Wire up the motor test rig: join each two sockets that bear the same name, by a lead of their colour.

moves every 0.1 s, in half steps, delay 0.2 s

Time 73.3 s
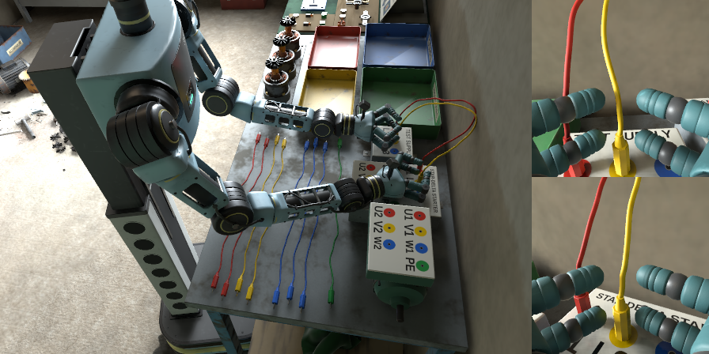C548 R582701421596500527527506404021t519481609i519518609m481519609r481481609e460676384 L575697460598501479479508402020t519518609i519482609m481481610r481519610e449677488

R425474515488492508500 L461484516514512509500
R422478515481488511500 L463486516520516517500
R423484509475484514500 L467492513527520522500
R422490502473484515500 L464496510530522525500e504490605
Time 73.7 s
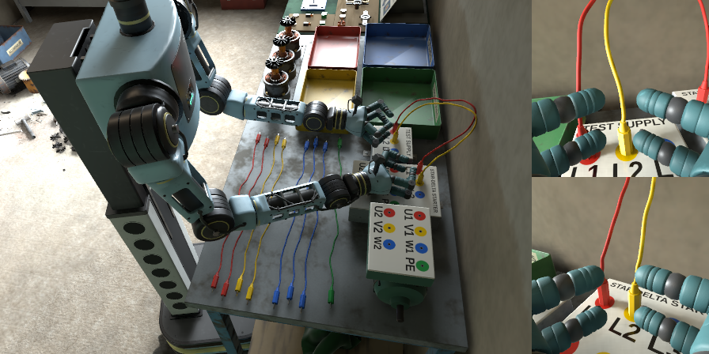C548 R571697423595505530530502405020t519482609i519518609m481518609r481482609e449679383 L569695462597506475475512404020t519518609i519482609m481482609r481518609e442680492

R419492496472482517500e444506442 L463498509531524526500e512480611
R416496492472482519500e449500436 L460500509531524526500e520470608
R414498487472482519500e455496430 L460502509531524526500
R413502483472484519500e456492432 L458506507531526526500
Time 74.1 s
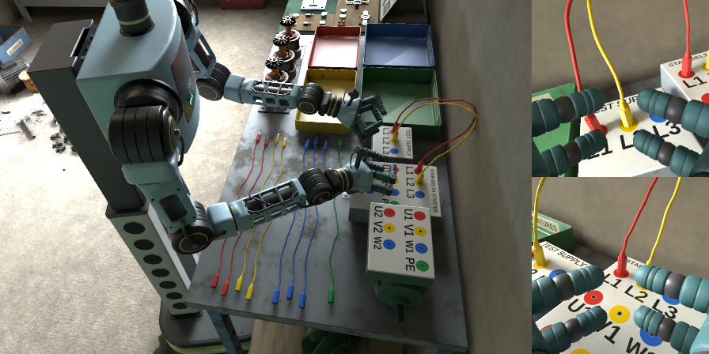C548 R556696423590521538541489409020t519482609i519518609m481518609r481482609e435681374 L562694464590528465459525412020t519519609i519482609m481482609r481518609e442677513

R414506477472482519500e459488429 L457508508531526526500
R414510474472482522500e464482428 L457510508530528525500
R413512470472482522500e468478427 L457512506530528525500
R413514467473482524500e471474427 L457514506528528526500
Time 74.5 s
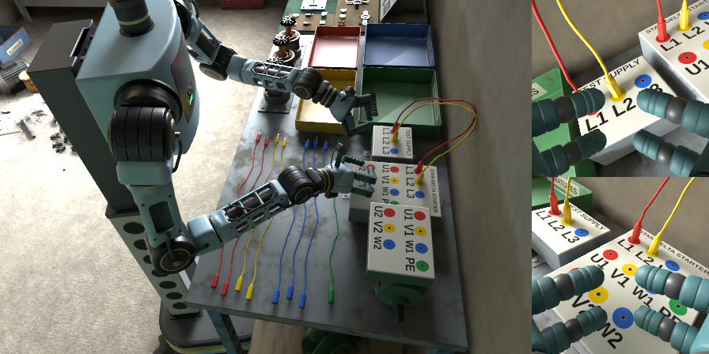C548 R543696420584536541550481416020t519482609i519518609m481518609r481482609e429680365 L555696465580545460444531423020t519519609i519482609m481482609r481518609e445672524

R413516462473482524500e475470426 L457514506527528524500
R416518456471482525500e481466426 L457516506528530523500
R419520454471482528500e486462427 L459516504528530523500
R421522449471482528500e492460427 L457518503530532522500
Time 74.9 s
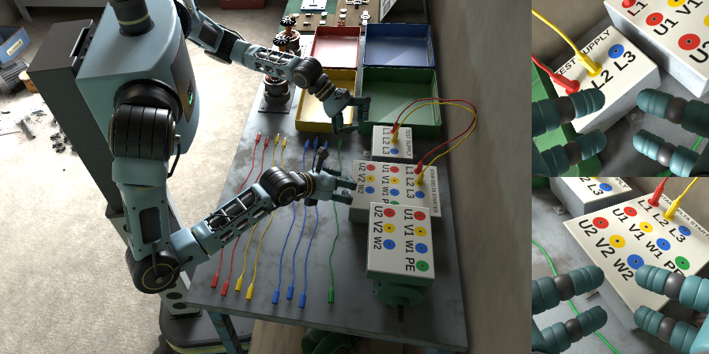C548 R526699413572556542563474427020t519482609i519518609m481518609r481482609e422675350 L546700466563565457426534442020t519519609i519482609m481482609r481518609e450663535

R426524445473482529500e496456429 L459518502528532520500
R429524440473482529500e502454429 L459520502528532520500
R435524438473482529500e509452434 L462522502528530520500
R438526435471482531500 L462524502528530520500
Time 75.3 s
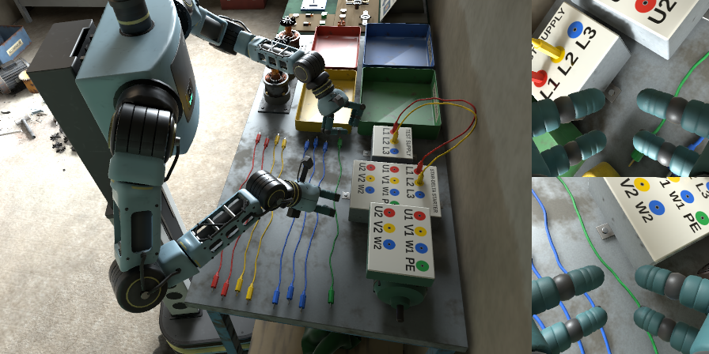C548 R513703404557573538574474438020t519482609i519518609m481518609r481482609e420667337 L539703466547579460413532462020t519519609i519482609m481482609r481518609e454659538

R444526430471482531500 L463524500530530519500
R450528427471480531500 L464524502530530519500
R457528423471480531500 L466524501530530519500
R463528421471480531500 L467524499530530519500
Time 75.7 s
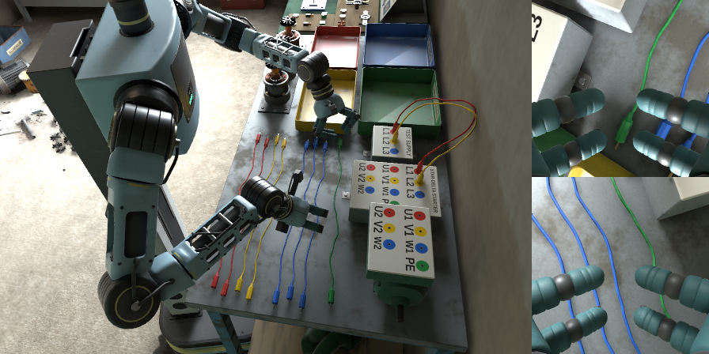C548 R503708394542586531583478450020t519482609i519518609m481518609r481482609e421661329 L533707466532588466406527481020t519519609i519482609m481482609r481518609e458658537

R470528417472480532500 L470526499530530519500
R479526412471480531500 L473524500531530518500
R488526410471480531500 L474526501531528518500
R496524408471480531500 L476526500533528519500
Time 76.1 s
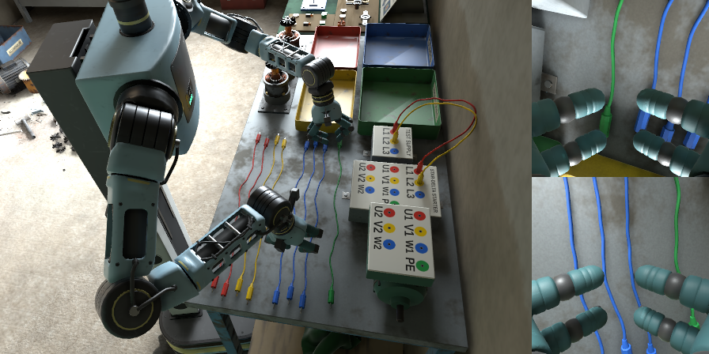C548 R496713378520596518593487465020t519482609i519518609m481518609r481482609e427651320 L527713467515597480401516506020t519519609i519482609m481482609r481518609e465657532

R503522412476484527500 L479524500529524517500
R511520419479486521500 L484520500524520516500
R511514434485490513500 L489516502516514510500
R510510451 L491510502
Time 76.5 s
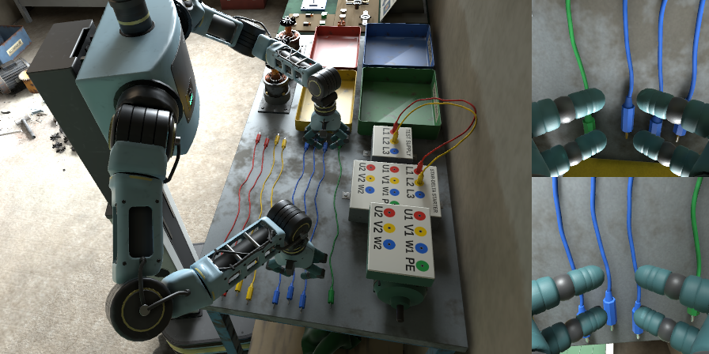C548 R497718363503600504597498477020t519482609i519518609m481518609r481482609e433647318 L523717467502600496403503522020t519519609i519482609m481482609r481518609e470656526

R505504472
hold
hold
L498500501
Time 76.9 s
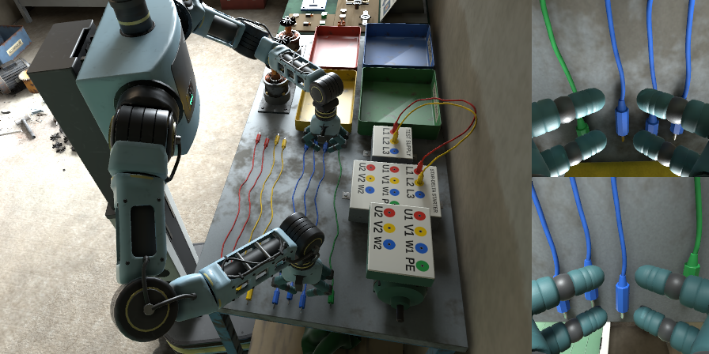C548 R498719356500600501598500479020t519482609i519518609m481518609r481482609e435646317 L522719467500600500403500526020t519519609i519482609m481482609r481518609e471656524

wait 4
L497500503
hold
hold
hold
R501514502500502500500 L498514504500494500500
R503528503 L500528506500492500500
R504536502498502501500 L500536506500492500500
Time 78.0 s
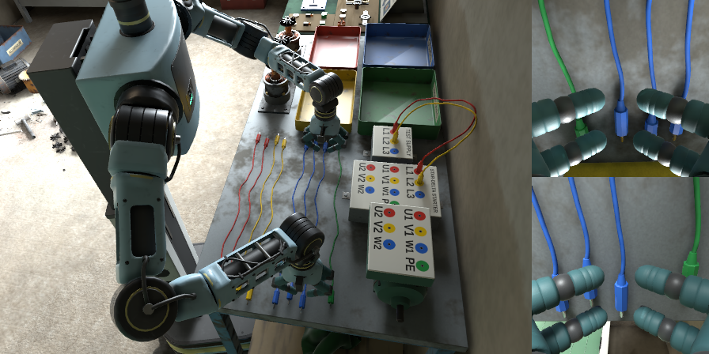C548 R498719356500600500598500479020t519482609i519518609m481518609r481482609e435646317 L522719467500600500403500525020t519519609i519482609m481482609r481518609e471657524

R501532502 L501534504
R503528500 L500528503
R503522500 L498524501
R503514500 L498516501
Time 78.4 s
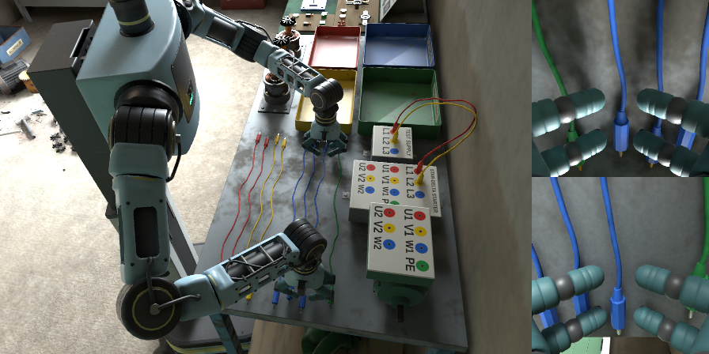C548 R499725356499600500598501478020t519482609i519518609m481518609r481482609e435650319 L522725468500600500402500521020t519519609i519482609m481482609r481518609e470658523

R500506500
hold
Rt500505500i500495500m500495500r500504500 Lt500495500i500505500m500505500r500495500
hold
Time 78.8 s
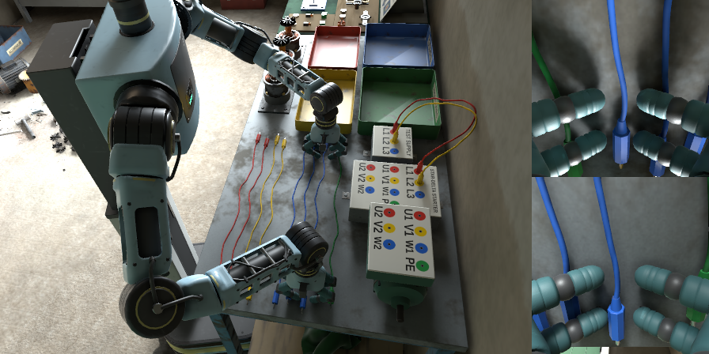C548 R500727356499600500598501478020t519482609i519518609m481518609r481483609e436652320 L522727468500600500402500521020t519518609i519482609m481482609r481518609e470659522

Rt500505500i500495500m500495500r500504501
Rt500505500i500495500m500495500r500504501 Lt500496501i500504501m500504501r500496501
Rt500505500i500495500m500501500r500499501 Lt500496501i500504501m500500501r500500501
Rt500505500i500495500m500501500r500498501 Lt500495500i500505500
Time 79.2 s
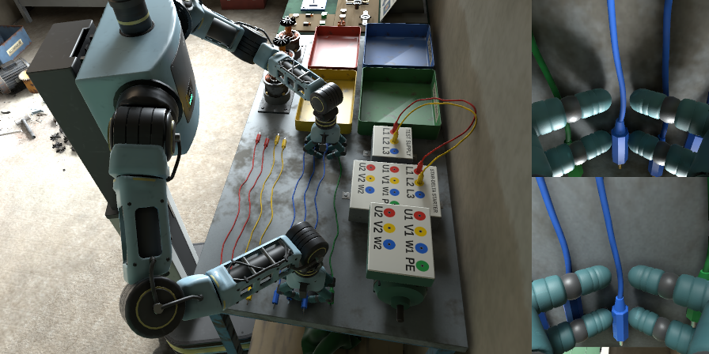C548 R500727356499600500598501478008t519488609i519512609m481513609r481487608e436652320 L523727468500600500402500521010t519513609i519487609m481486609r481513609e470659522

Rt500505500i500495500 Lt500495500i500505500m500499500r500501500
Rt500505500i500495500 Lt500495500i500505500
Rt500502498i500497498m500496498r500503499 Lt500495500i500505500
Rt500504497i500494495m500491496r500508497 Lt500495500i500505500
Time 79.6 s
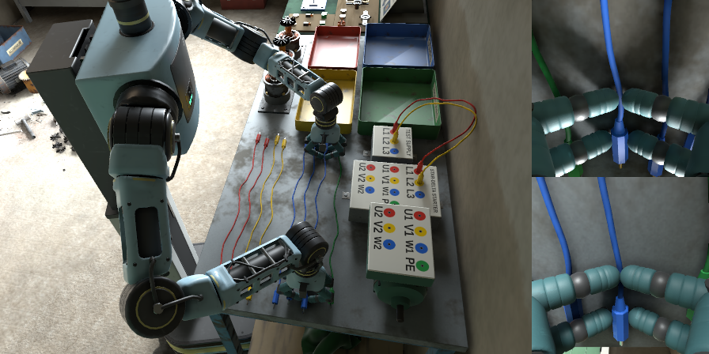C548 R500727356499600500598501478000t519493609i519508609m481514609r481486608e436652320 L523727468500600500402500521000t519508609i519491609m481486609r481513609e470659522

Rt500506495i500490492m500489493r500511494 L498502501t500499499i500502498m500502499r500498499
Ri500491493r500509495 Lt500496496i500506495m500507496r500494496
Lt500494494i500510492m500510494r500490494
Lt500493495i500511492m500510494r500490494
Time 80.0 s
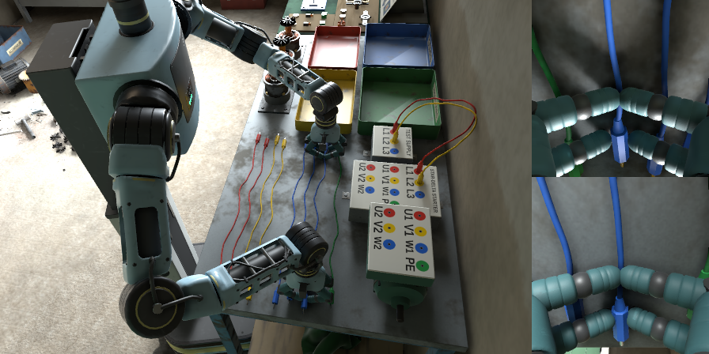C548 R500727356499600500598501478000t519494609i519507609m481512608r481488607e436652320 L523727468500600500402500521000t519506610i519492610m481486609r481513609e470659522

Li500510493
R498494501 L498492501
R498484501 L498482501
R497466500 L498464501
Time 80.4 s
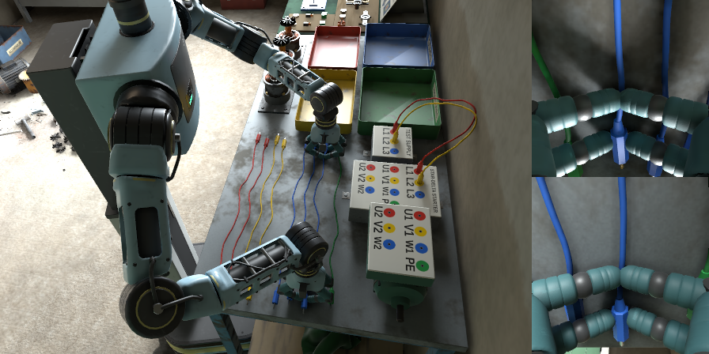C548 R500727356499600500598501478000t519494609i519507609m481512608r481488607e436652320 L522727468500600500402500521000t519506609i519493609m481488608r481511608e470659522

R497452500r500509495 L497454500
R497460500 L498462501
R498478501 L498478501
Rm500490494
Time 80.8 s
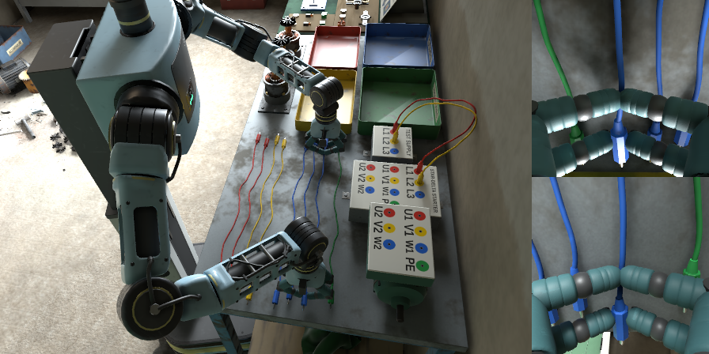C548 R500721356500600500598500478000t519494609i519507609m481511608r481488608e436648318 L522721468500600500402500521000t519506609i519493609m481488608r481511608e471657524

hold
R498498501i500491493
hold
hold
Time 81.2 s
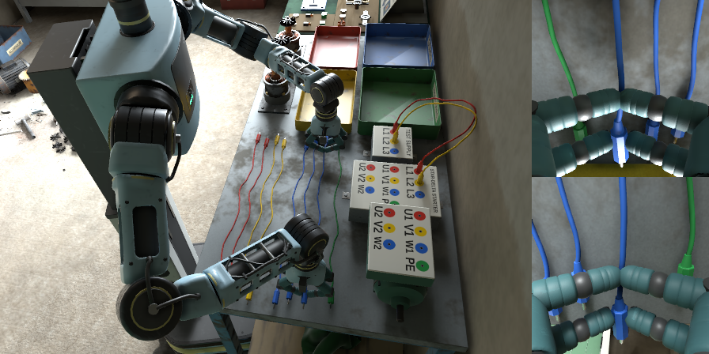C548 R500720356499600500598500478000t519494609i519507609m481511609r481488608e436648318 L523720468500600500402500521000t519506609i519493609m481488608r481511608e471657524

hold
R497480505503502497500 L496482501496498498500
R495460512506504495500t500508494i500487490m500487490r500513491 L493464498493494495500t500491493i500513490m500513491r500488491e496488522
R497436521514510488500t500509492i500486488m500485488r500515489 L492444497484486490500t500490492i500514488m500514489r500487490
R501424528518514484500i500486488 L493434495474480486500i500514488m500514489
R508416536523518480500 L498428494467476484500i500514488r500486489
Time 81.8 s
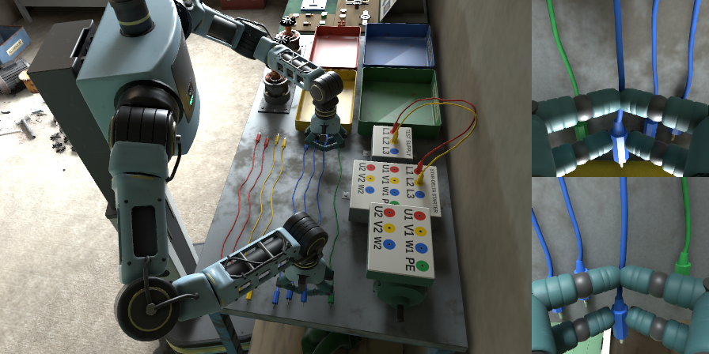C548 R500717357501600501597500477000t519494609i519506609m481511609r481488608e435646317 L522718467501600498402501520000t519506609i519494609m481488608r481511608e470657525

R514414543527518479500i500486488 L505426493466476482500
R526412551528520478500 L513426491464476483500m500514489
R536412556530520479500 L524424487463476485500
R548414564531520478500 L532426485461478486500
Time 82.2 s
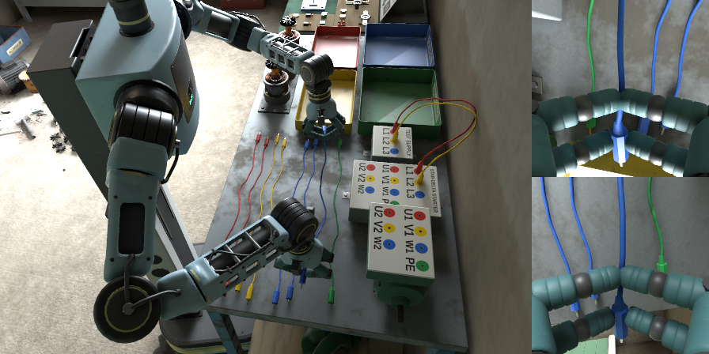C548 R502702364514598515594492466000t519494608i519506609m481511609r481489608e429641315 L523704466513597480401515504000t519505609i519494608m481488608r481511608e464654535

R558416572534520478500 L539428484461480486500
R566420578535520480500 L546434483461484486500
R573424580535520480500 L554438482461484486500
R580432582535520480500 L559444480461484486500
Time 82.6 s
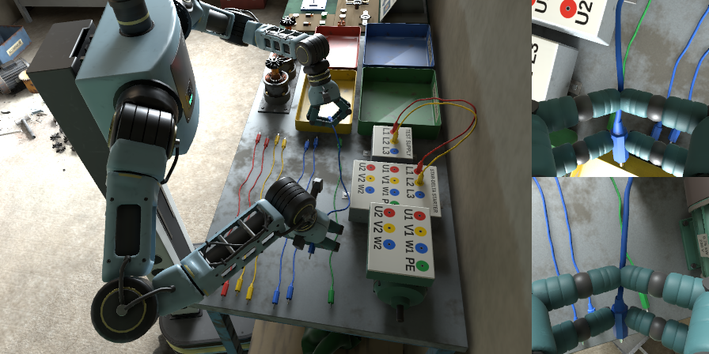C548 R509689374526592528588489455000t519494608i519506609m481511609r481489608e431645316 L528693463524590464403521489000t519505609i519494608m481488608r481511608e462654537

R585440582534520478500 L562450480461484486500
R588450580533522477500 L564458479463482485500
R588460577533522477500 L562466480463478485500
R584470572530522476500 L561474481464474483500
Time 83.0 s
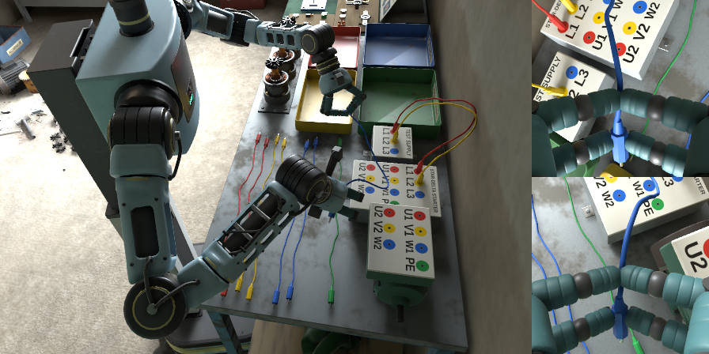C548 R523677388540581542581490442000t519494608i519506609m481511609r481489608e441651320 L538682459535578448407525474000t519505609i519494608m481488608r481511608e462655537

R581478565529522475500 L556480483464472483500
R577486558526522475500 L551488482467470484500
R572494552524522473500 L546494483469468482500
R568500544523524475500 L542500484471466483500
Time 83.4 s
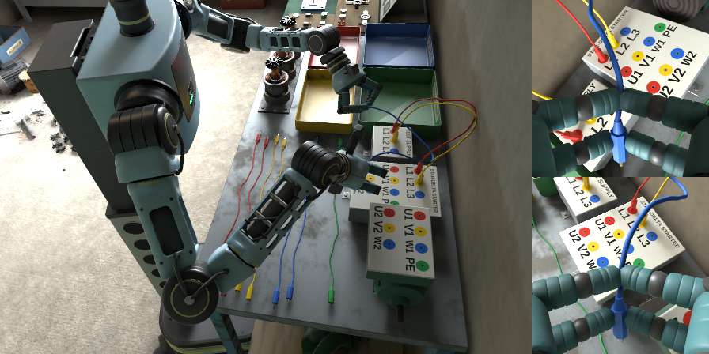C548 R538671400556567549571492430000t519494608i519506609m481511609r481489608e450661331 L550677456549562439414525456000t519505609i519494608m481488608r481511608e461658533

R564506540520524474500 L539504487473466481500
R562512534520524474500 L536508487473466481500
R559516531519524473500 L533512487473464481500
R556522525519524473500 L532516488474464480500
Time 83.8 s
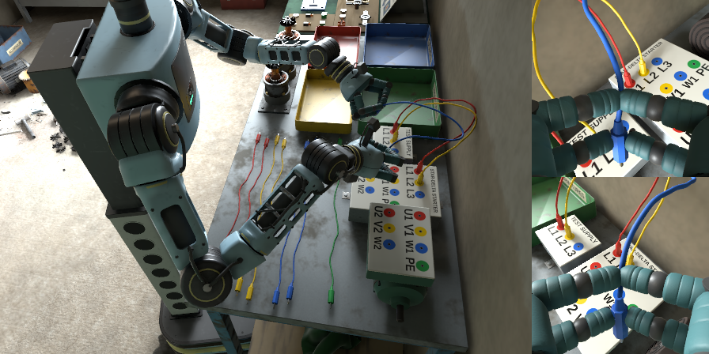C548 R553670409573549549559493419000t519494608i519507609m481511609r481489608e453671345 L560676453568543441429523434000t519505609i519494608m481488608r481511608e457667525

R554528522519526473500 L529520488476464481500
R554534516519526470500 L528524489476464481500
R554542514519526470500 L525530489474464480500
R555552508521524469500 L523538490475466477500
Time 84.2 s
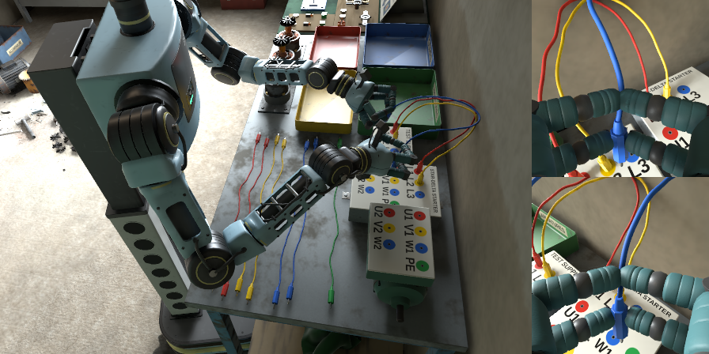C548 R563673413585531542545496411000t519494608i519507609m481511609r481489608e450677359 L566678451583526451446519418000t519505609i519494608m481488608r481511608e452675510

R554560504521524469500 L521544490476468479500
R550568496517520474500 L516550491480476483500
R544570493513514481500 L510552494484482488500
R532560491508508491500 L505544496
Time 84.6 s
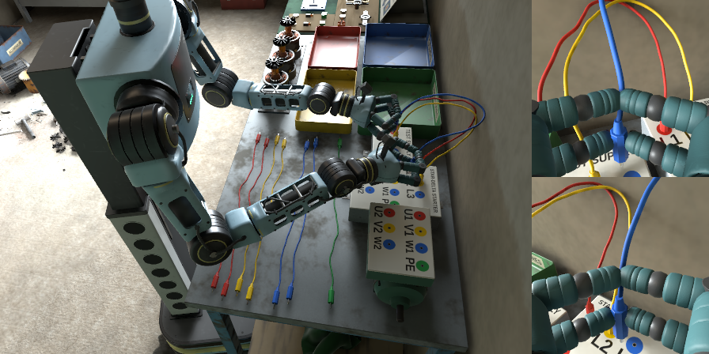C548 R572680414593512533534500406000t519494608i519507609m481511609r481489608e449679371 L571683451593510464463512408000t519505609i519494608m481488608r481511608e447678496

R521544490 L500532497
R509524492 L499516498
hold
hold
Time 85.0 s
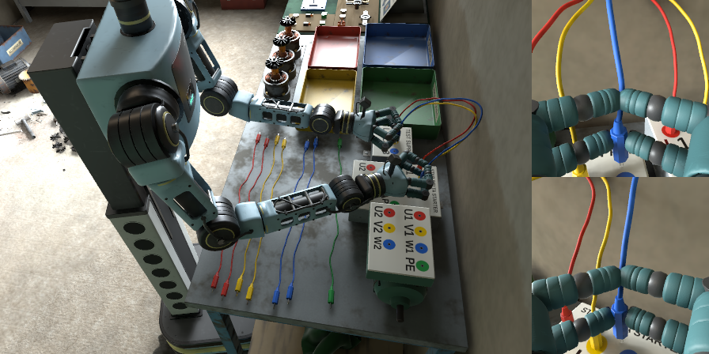C548 R580690412596503528528504404000t519494608i519507609m481511609r481489608e454679377 L573691450596503471471507405000t519505609i519494608m481488608r481511608e447678488

hold
R497512500 L496508498
R496522498498500501500 L496518498
R496528498 L496524498
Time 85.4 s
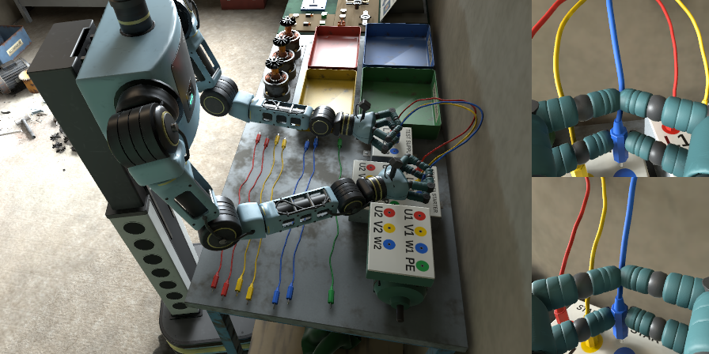C548 R580691412596503528528503404000t519494608i519507609m481511609r481489608e454679377 L573692450596503471471507405000t519505609i519494608m481488608r481511608e447678488

R496524498 L496522498
R497520500 L497518500
R497516500 L497518500
R498514501 L498514501
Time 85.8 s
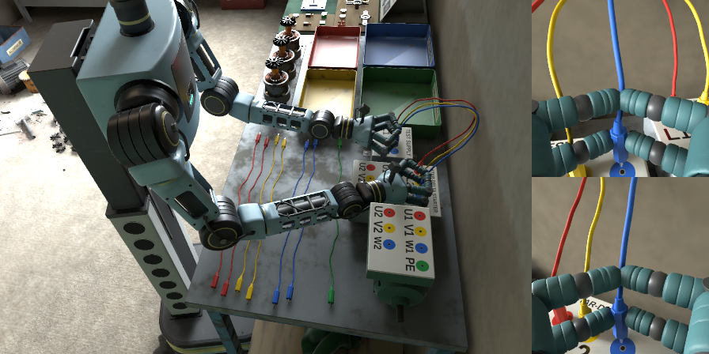C548 R580695412596504528528503404000t519494608i519507609m481511609r481489608e454678377 L572695450596503471471507405000t519505609i519494608m481488608r481511608e448678488

R498512501 L498512501
hold
hold
hold
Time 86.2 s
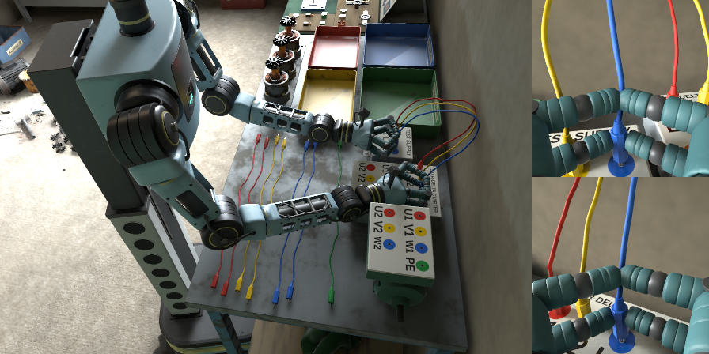C548 R580698412596503528528503404000t519494608i519507609m481511609r481489608e455678377 L572698450596503471471507405000t519505609i519494608m481488608r481511608e449678488

R500502500
hold
hold
hold
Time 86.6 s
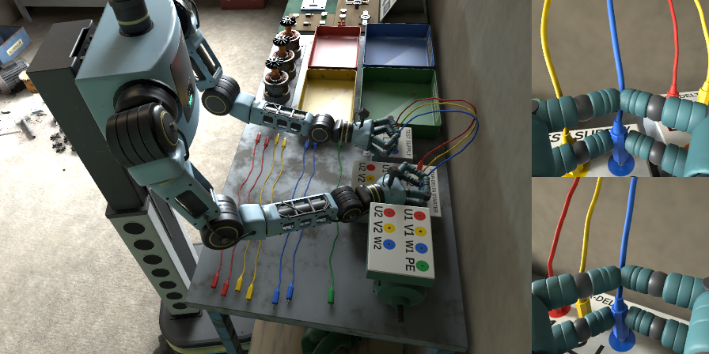C548 R580698412596504528528503404000t519494608i519507609m481511609r481489608e455678377 L572698450596503471471507405000t519505609i519494608m481488608r481511608e449677488

R498506501 L498508501
R500512500t500513488i500480479m500480480r500520481 L500516500t500486487i500520480m500520481r500481482
R501516502t500516483i500476470m500476472r500524473 L500520500t500483482i500523472m500524473r500477474
R501520502 L500522500i500524471r500477473
R501524502m500476472r500524472 L500524500t500483482m500524473r500477474
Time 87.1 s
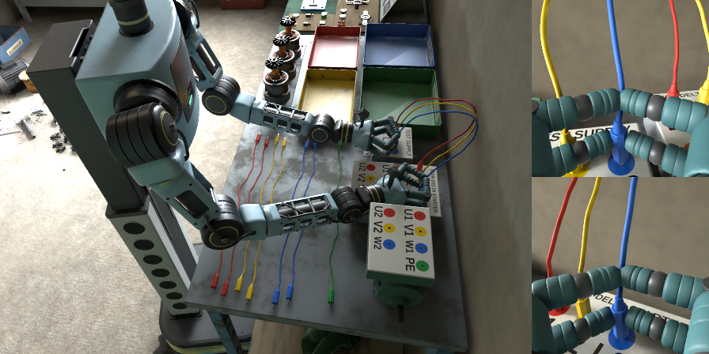C548 R580699412596504528528503404000t519494608i519506609m481510608r481489608e455678377 L572699450596503471471507405000t519505609i519494608m481488608r481510608e449677488

R503526503t500516483m500477474r500523474 L503528500
R504520502m500477473 L503526500
hold
hold
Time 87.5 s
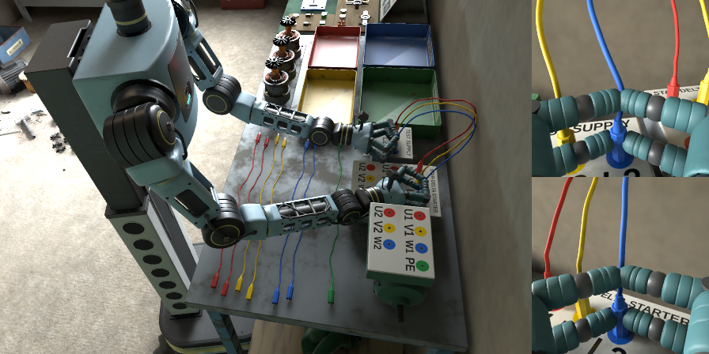C548 R580701412596503528528503404000t519495608i519506609m481509607r481490607e457677378 L572701450596502471471508405000t519505608i519495608m481489608r481509607e451677488

hold
R504512502 L503510500
R504504502i500477471m500477474 L503502500i500523472r500478475
R504502502t500511489i500482480m500482482r500518482 L503500500t500489488i500517481m500519481r500483483
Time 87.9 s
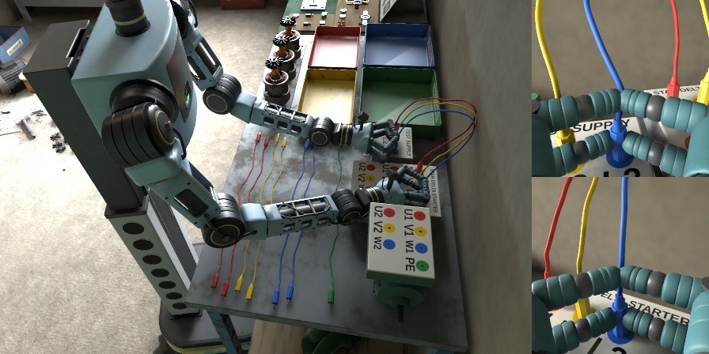C548 R580701412596503528528503404000t519495608i519506609m481509607r481490607e457677377 L572701450596502471471508405000t519505608i519495608m481489608r481509607e451677488

Rt500498497i500498494m500495495r500505495 Lt500502497i500502495m500506495r500496496
Rt500489501i500511500m500507501r500494501 Lt500512501i500489501m500495501r500507502
Rt500487502i500513501m500509502r500492502 Lt500513502i500486502m500493501r500509502
Ri500513503m500509503r500492503 Lt500512502i500485502m500493501r500509502
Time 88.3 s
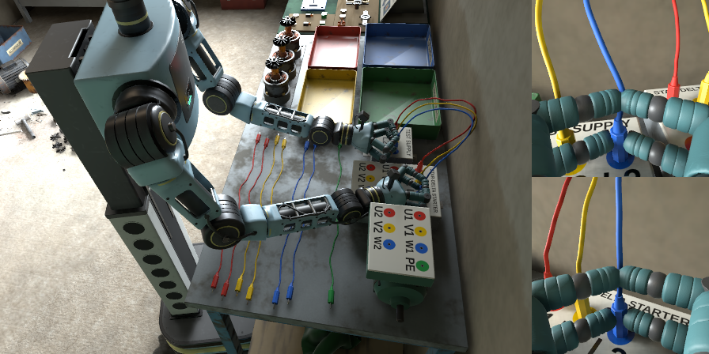C548 R580701412596504528528503404000t519491606i519507607m481511607r481488607e456678377 L572701450596503471471507405000t519509607i519493607m481487608r481512607e450677488

Rt500496501i500506501r500494502 Lt500505501i500493501m500493502r500506502
Rm500502500r500498500 Lt500501500i500498500r500501501
R494496502 L497498503t500499500i500501500m500494503r500499500
R486494499m500499500r500501500 L490494506m500494503
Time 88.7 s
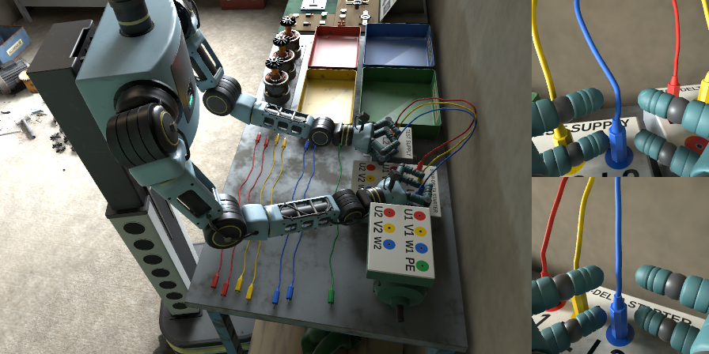C548 R580701412596504528528503404020t519481609i519518609m481519610r481481609e457678377 L573701449596503471471507404022t519519609i519481609m481484607r481519609e450677488

R473488500m500499500 L479490510500502500500t500499500
R454472511 L474482510m500496503
R440454526498500501500 L471476509501502502500m500500501
R436446530494494508500 L473474508508508509500m500503499
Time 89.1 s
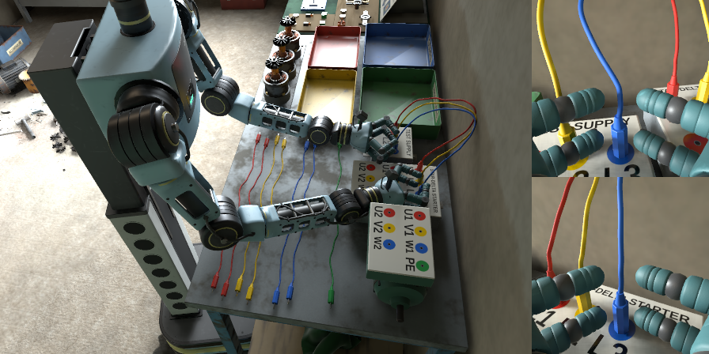C548 R578700412596504528528503404020t519482609i519518609m481518609r481482609e454678377 L571700450596504471471507405020t519518609i519482609m481479610r481518609e448678488

R440448529488486516500 L475478511516514518500
R448454522483478523500e482500431 L481480514521520524500m500503499
R452458518481476527500e503492412 L482484516522522528500e518490590
R455462515481474530500e519484403 L482484516524522530500e530480598
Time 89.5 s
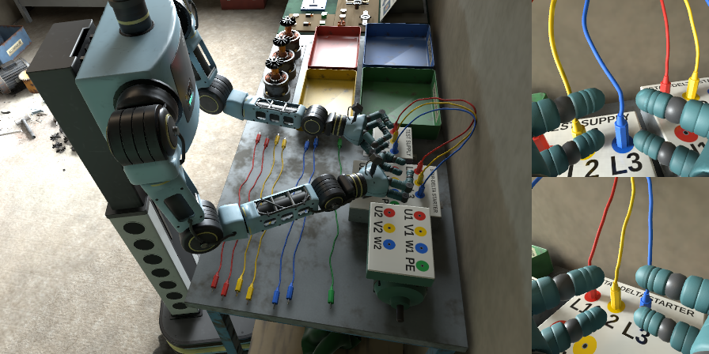C548 R566691417593514533533500406020t519482609i519518609m481518609r481482609e443681374 L566696452593514466464511407020t519518609i519482609m481481609r481518609e443680496

R455462513481474530500 L480486517525524531500e540470598
R455464510483472529500 L479488521525524531500e545464594
R454466508483470529500 L479488524525524531500
R456466504483470529500 L478488527525526531500
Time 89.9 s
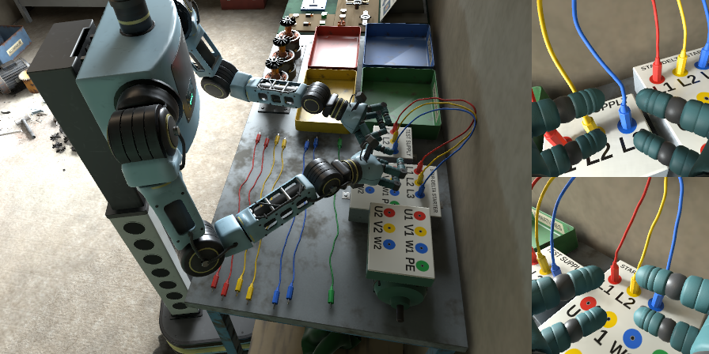C548 R559685419585531542545496411020t519482609i519518609m481518609r481482609e445679362 L563694454585533458451515414020t519518609i519482609m481482609r481518609e446677508

R457466503480468528500 L478490530525526529500
R456466498480468528500 L476492534525526529500
R456468496478468527500 L475494538525526529500
R457470493477466525500 L475494541525526529500
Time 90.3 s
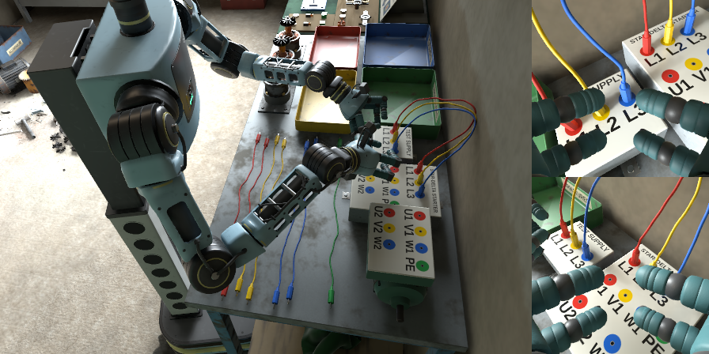C548 R552680420571549551561496421020t519482609i519518609m481518609r481482609e452673350 L559693459570554453437517425020t519518609i519482609m481482609r481518609e454670522

R457470490476466524500 L474494544527526527500
R457474484477466523500 L473498548525526526500
R459476480476466521500 L471500552525526523500
R460480476475466520500 L469504556524526521500
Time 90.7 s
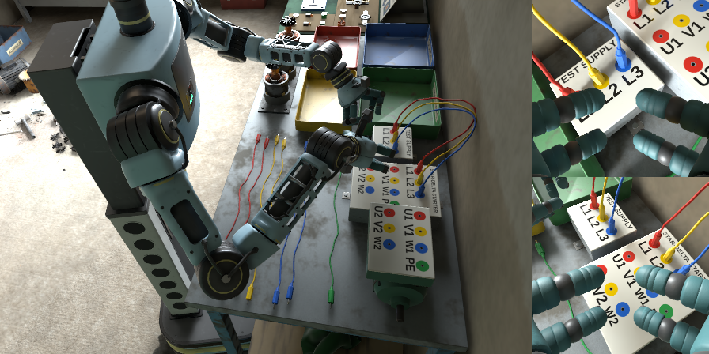C548 R544675419552565555575495434020t519482609i519518609m481518609r481482609e460666343 L554693466553571454424516438020t519518609i519482609m481482609r481518609e459663530

R464484473473468515500 L471506555523524520500
R472490477478474511500 L476508545519520515500
R483494480485482508500 L484506533515514511500
R491498487491490505500 L489502518
